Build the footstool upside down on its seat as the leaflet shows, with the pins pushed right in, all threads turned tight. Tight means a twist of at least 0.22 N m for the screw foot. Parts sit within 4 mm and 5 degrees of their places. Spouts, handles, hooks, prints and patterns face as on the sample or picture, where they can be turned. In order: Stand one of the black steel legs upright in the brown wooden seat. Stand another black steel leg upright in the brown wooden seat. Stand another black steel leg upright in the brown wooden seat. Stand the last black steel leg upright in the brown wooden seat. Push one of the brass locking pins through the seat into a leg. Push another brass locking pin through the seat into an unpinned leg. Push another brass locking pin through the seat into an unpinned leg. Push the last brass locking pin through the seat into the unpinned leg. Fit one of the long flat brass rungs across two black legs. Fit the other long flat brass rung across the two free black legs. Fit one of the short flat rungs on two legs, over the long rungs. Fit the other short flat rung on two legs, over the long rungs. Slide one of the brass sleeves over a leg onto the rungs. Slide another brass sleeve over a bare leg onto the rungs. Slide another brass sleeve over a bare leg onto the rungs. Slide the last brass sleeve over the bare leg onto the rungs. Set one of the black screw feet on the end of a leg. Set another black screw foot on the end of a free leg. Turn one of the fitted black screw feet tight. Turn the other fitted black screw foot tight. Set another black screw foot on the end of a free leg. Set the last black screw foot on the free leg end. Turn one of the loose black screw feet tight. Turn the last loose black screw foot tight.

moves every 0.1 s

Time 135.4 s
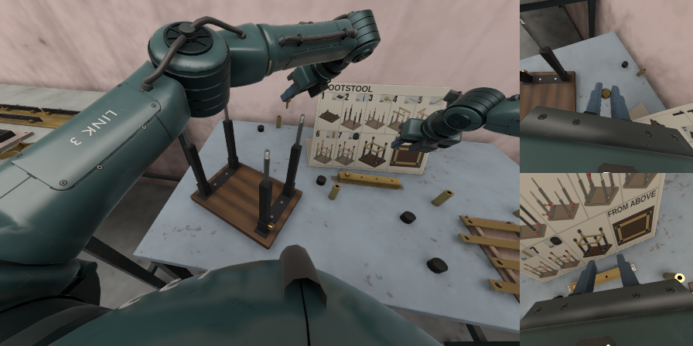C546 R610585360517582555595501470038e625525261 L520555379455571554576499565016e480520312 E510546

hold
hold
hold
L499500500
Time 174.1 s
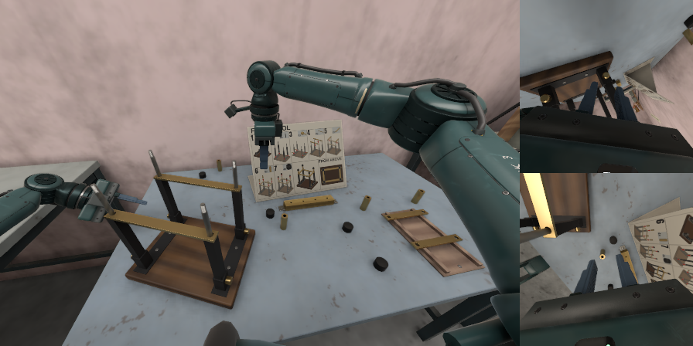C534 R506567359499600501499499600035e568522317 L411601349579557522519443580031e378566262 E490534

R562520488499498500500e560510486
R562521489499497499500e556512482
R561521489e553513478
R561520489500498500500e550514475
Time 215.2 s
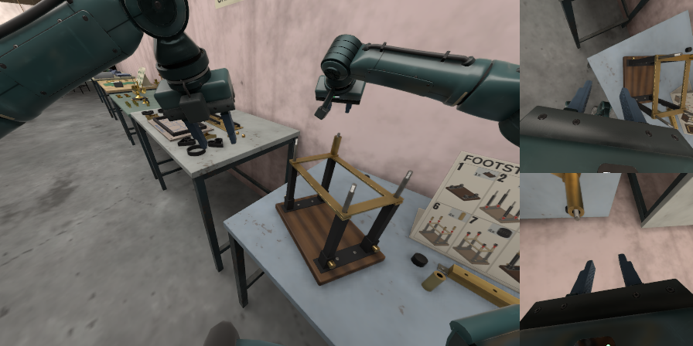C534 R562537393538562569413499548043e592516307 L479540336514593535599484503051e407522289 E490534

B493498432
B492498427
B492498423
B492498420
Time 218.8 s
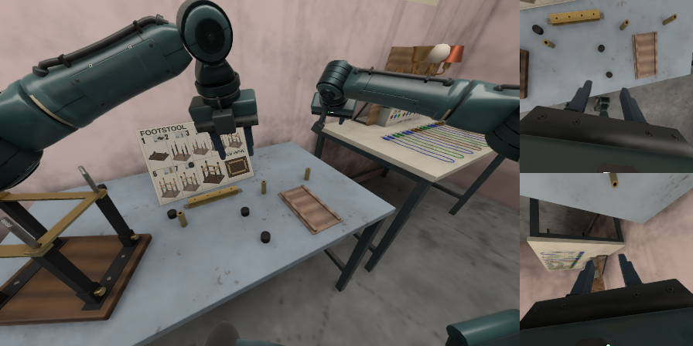C534 R561550398535563570411500545043e594521307 L490550338509597524599489505051e419524295 E490534

R495555519499494501500 L537549508489500504500
R494558519499494500500e496521508 L532555506490500504500
R494558519500494500500 L527557505491501504500
R495556519500494501500 L520560503492501503500e523527506
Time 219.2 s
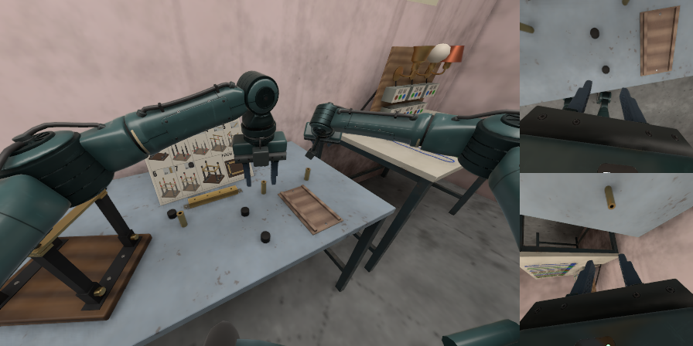C534 R559570405529563572408500538043e593530310 L502570341504599511600495506051e434533301 E490534

R495557519499494501500 L515562502494500502500e519528505
R494557519499494500500 L509564500495500502500e510531502
R494556518500494500500 L503563498496500501500e506532501
R495552517500494501500 L500560498497500501500e502531499
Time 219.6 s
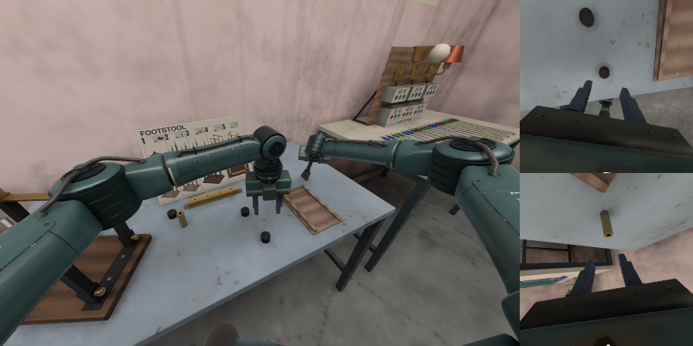C534 R557594413523564573405499531043e587541314 L506596341501600503600499506051e440546302 E490534

R496546515500495501500 L499554498498500501500e502528498
R496533511500496500500 L499541498498500501500e503520498
R497521507 L499526498
R499509503500499500500 L500511499
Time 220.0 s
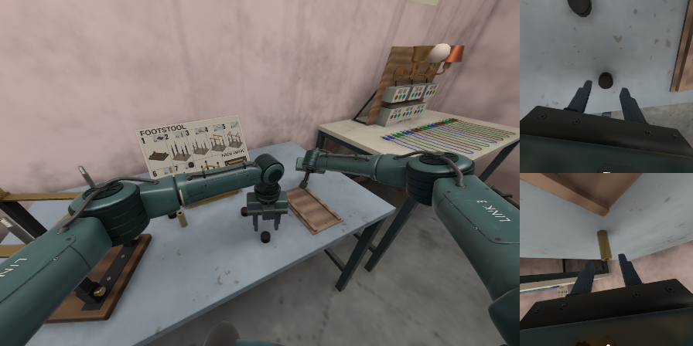C534 R555609418519564574403499525043e582549317 L506614340500600500600500506051e441554301 E490534

L500503500
hold
hold
R501503504 L500505500
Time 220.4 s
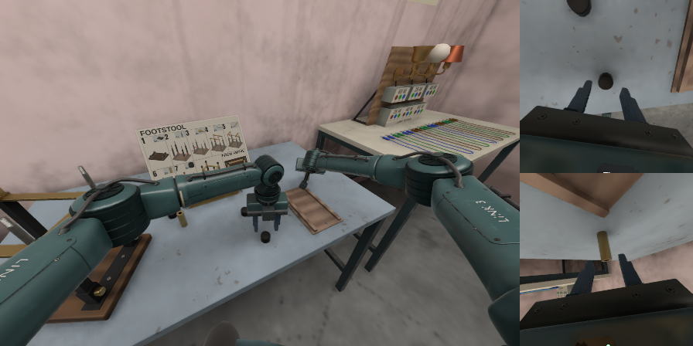C534 R555609418518564574403499525043e581549317 L506614340500600500600500506051e441555301 E490534

R503507508 L500512499
R504513512 L499520499
R504514513 L499523499
R504512512 L499520499
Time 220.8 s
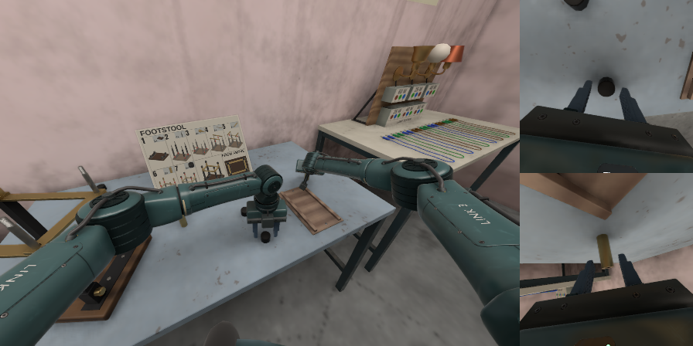C534 R557614422518565574403499525043e577553318 L505621340500600500600500506051e441559300 E490534

R502508509 L500514499
L500506500
R500501501
hold
R501500500500500500460 L500500500500500500460
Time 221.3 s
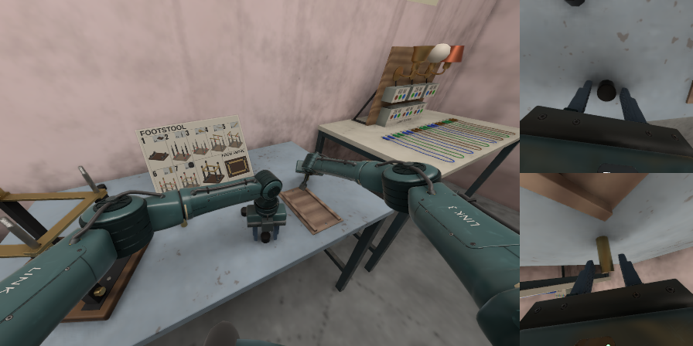C534 R558616425518564574403499525043e573555318 L505625340500600500600500506051e441561300 E490534

R500500500500500500460 L500500500500500500460
R500500500500500500461 L500500500500500500460
L500500500500500500460
hold
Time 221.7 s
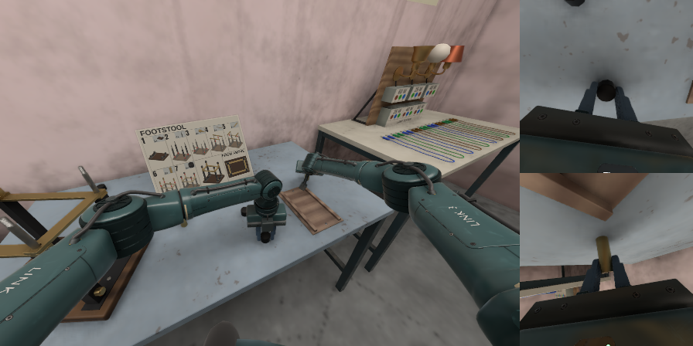C534 R558616425518564574403499525021e574555318 L505625340500600500600500506031e441561300 E490534

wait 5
R500500501
hold
hold
R499500500
hold
L500499500
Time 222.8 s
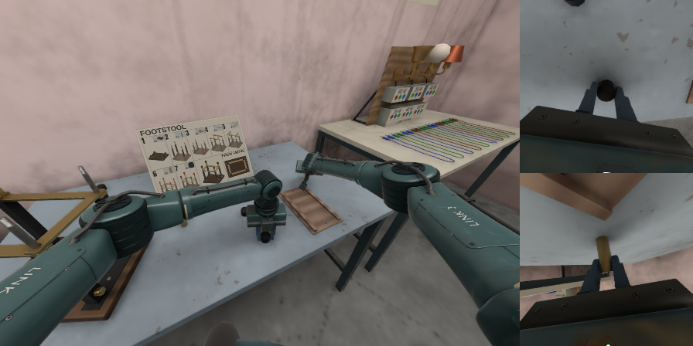C534 R558616425519564574403499525021e573556319 L505625340500600500600500506030e441561300 E490534

L500493500
L501484500
L501471501
R500499500 L502460502501500499500
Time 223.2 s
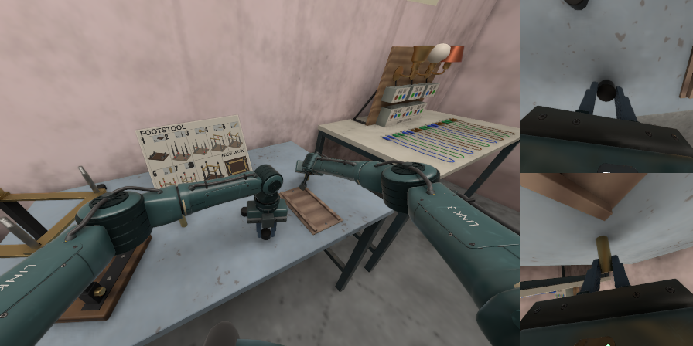C534 R558616425519564574403499525021e573556319 L506619340500600500600500506030e441558301 E490534

R500493500 L503451503502500498500e495475503
R500484500 L505445504503500497500e494470502
R500469500500499500500 L506440505505500496500e496470502
R498458499500498500500 L507438505505500495500
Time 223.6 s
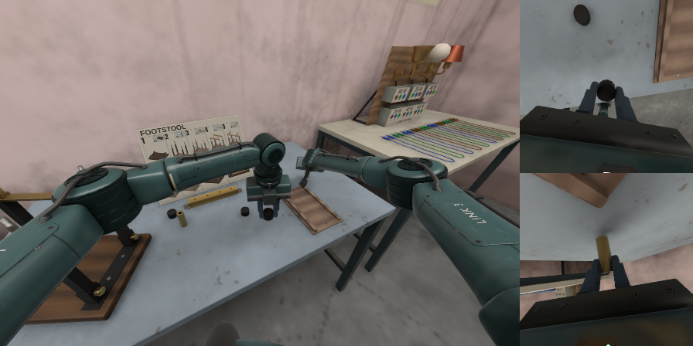C534 R557610425518565574403499524021e575552318 L507596341504600505600495506030e439547302 E490534

R495446500500496500500 L507438506505500495500
R490442498500494500500 L506438506505500496500e502467498
R485440495500491500500 L502438505506500496500e497466496
R480441491499490500500 L495438503507500496500
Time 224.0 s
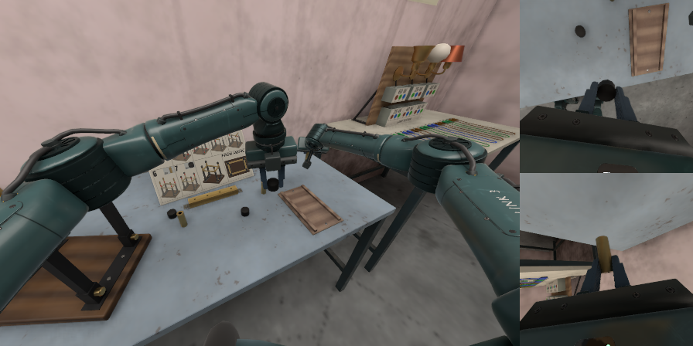C534 R553587424512565575401499516021e581541317 L509571343511599513599489505030e439534301 E490534

R474444485499488500500e510470494 L483442501507500497500
R468449479498487500500 L473446500507499498500
R463456473498487499500 L461454497507499499500
R459462469498487499500 L453463494506500500500
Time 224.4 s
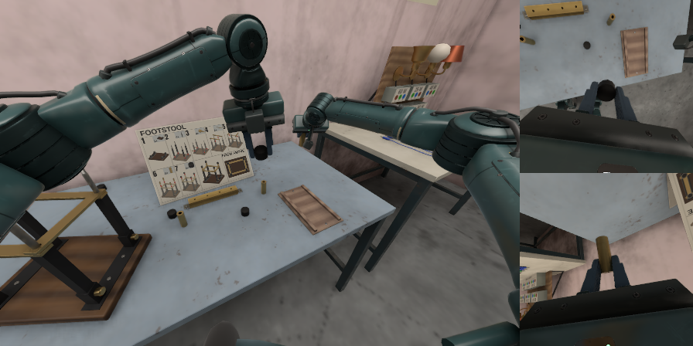C534 R543567417500566575400499501021e585530314 L501550344514597522599485505030e429524298 E490534

R455468465498486499500 L445473492506500502500
R454472462497486500500 L442479491505499503500e453493482
R453478460497486500500 L439485491504499503500e452491477
R452483459497486500500e496486497 L438488491504499504500e452490472
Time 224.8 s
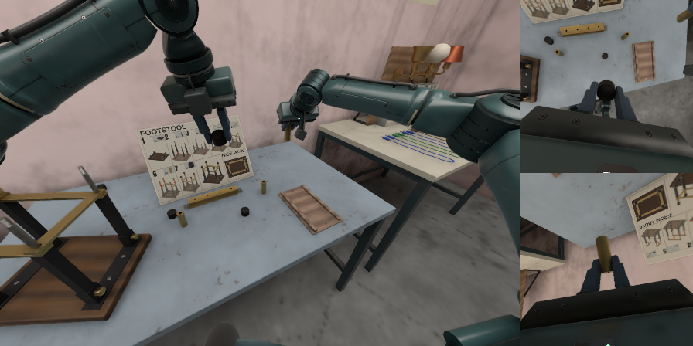C534 R522554400484569571402500478021e586523312 L476539340511595531599487504030e410521291 E490534

R451487458498486500500e494487498 L438492492503498504500e456495471
R451488457498486500500 L438493492502498504500e460501472
R451489456498486500500 L437495493502498505500e463502471
R451490456499486500500 L437497493501498505500e466498467
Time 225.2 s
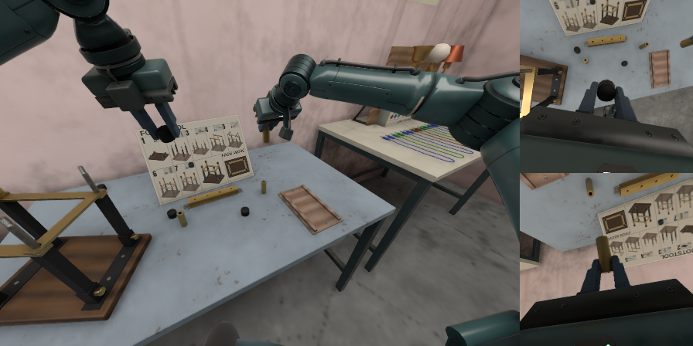C534 R502548382471571565409500459021e583518312 L450536337505594535600493506030e393520279 E490534

R451490456499486500500 L437499493500497505500e469500467
R452490456499487500500 L436500494500497505500e473505470
R451489457499487501500 L436503494500497506500e476509473
R451490456500486501500 L436504494499497506500e480510475
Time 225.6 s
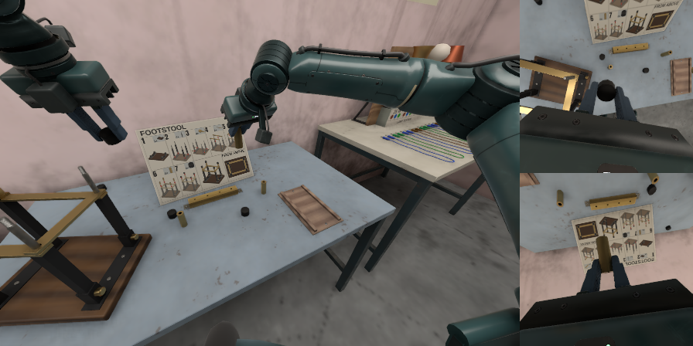C534 R481544364459571557418499443021e575514313 L423536335497593535600500510030e381522266 E490534

R451489456500486501500 L436505495499496506500e483509477
R452489456501486501500 L437504495499496506500e485508477
R452488456501486502500 L437504495499496506500e487507479
R452489456501486502500 L437504495499497506500e489507481
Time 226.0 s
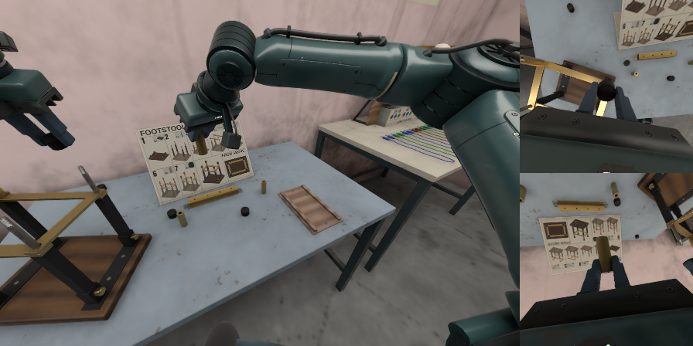C534 R464540348449570550430499429021e564510313 L400538333489593534599507514030e374525256 E490534

R452489456501486502500 L441505495499497506500e491506483
R452489455501487502500 L447504495499497505500
R452489455501487503500 L461502497499497504500
R453489456502487503500 L476501498
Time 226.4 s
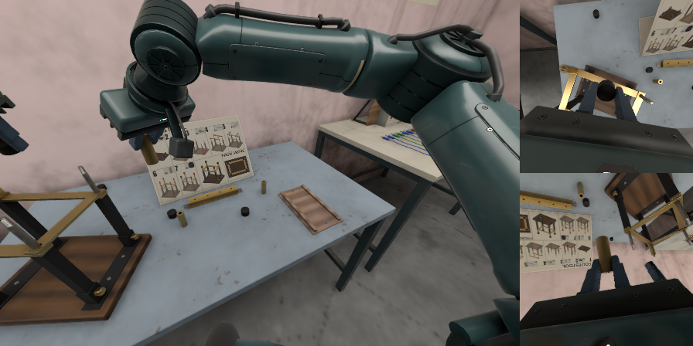C534 R444536330439568540444498417021e549508312 L377539331480593532597514518030e371527251 E490534

R456490460502487503500 L489501499
R461490463502489503500e469495491
R471493473502492502500
R482495483501495502500
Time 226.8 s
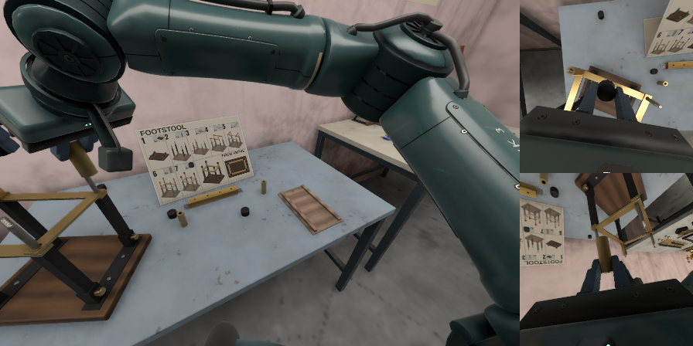C534 R426532314430565530459499409021e536506309 L372540331479593531597516519030e371528250 E490534

R492497493
R498499498500499500500
hold
hold
